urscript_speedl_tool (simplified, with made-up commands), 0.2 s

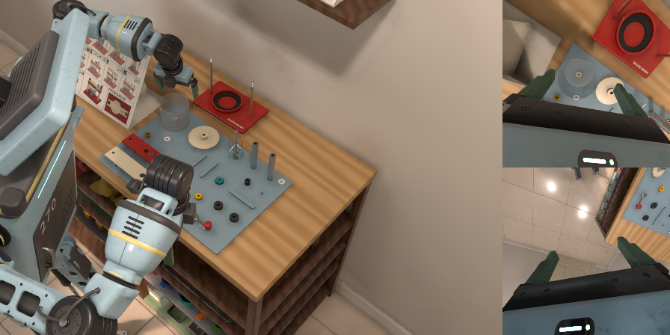R -111 1054 670, 0 100 1, 15 -1 99, 110. L -174 1300 1387, 8 97 22, 95 0 -32, 110. Base. Camera 1450, 4 77 63, 100 -5 0

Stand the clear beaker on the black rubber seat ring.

right: speedl(in_tool([0.000, 0.000, 0.000, 0.00, 0.00, 0.00]), a=5)
right: rq_move(0)
left: speedl(in_tool([-0.070, -0.052, 0.018, -0.02, 0.11, 0.08]), a=5)
left: rq_move(0)
set_base([0.000, 0.000, 0.00])
